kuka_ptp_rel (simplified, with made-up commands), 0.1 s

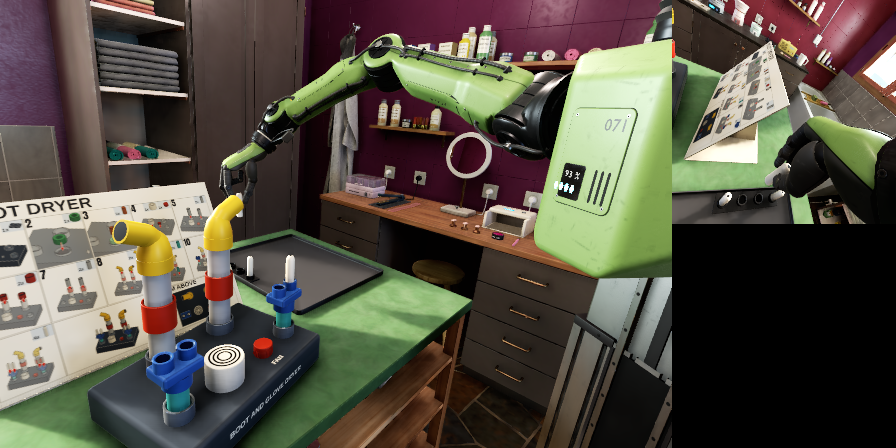R joints -50 121 63 34 114, 539 -559 208, 0 1 -100, 99 17 0, 8, tips 15 34 124, 23 57 125, 6 56 126, -10 42 59. Torso joints 741. Base. Camera 477 343 431, -19 -94 -30, -98 18 7

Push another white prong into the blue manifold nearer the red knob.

PTP_REL {A1 -0.07, A2 0.06, A3 -0.06, A4 0.02, A5 0.05}
GRIP(0.0)
SET_thumb({thumb_x -0.9, thumb_y 0.0, thumb_z -0.1})
SET_torso({t1 10.0})
